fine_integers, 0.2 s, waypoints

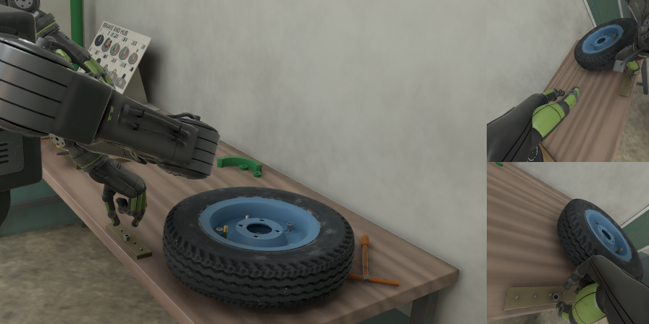R 364 50 56, 0 1 -100, 75 -67 -1, 11, tips 15 28 124, 15 66 126, 6 44 74, -10 40 66, -21 39 59. L 415 337 252, -1 -1 -100, -71 71 0, 32, tips 68 -88 86, 32 -130 110, 5 -139 115, -21 -130 111, -46 -110 96. Base. Camera -275 -885 607, 68 65 -34, 71 -70 7
36423,4996,5565,-28597,-12822,-9,1126,1499,2828,12425,1535,6555,12566,649,4353,7412,-965,4010,6571,-2125,3935,5938,41508,33727,25159,11984,-28898,129,3166,6819,-8788,8623,3217,-12990,10973,548,-13918,11535,-2123,-13042,11054,-4553,-11026,9612,0,0,0

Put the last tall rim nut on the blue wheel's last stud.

36868,4928,3946,-28323,-13433,39,1140,1567,2829,12423,1527,6545,12562,645,4370,7448,-967,4017,6553,-2112,3948,5909,41508,33730,25146,11985,-28905,129,3187,6851,-8723,8644,3193,-13043,10901,559,-13894,11613,-2128,-13044,11050,-4578,-11083,9545,-4,0,-1
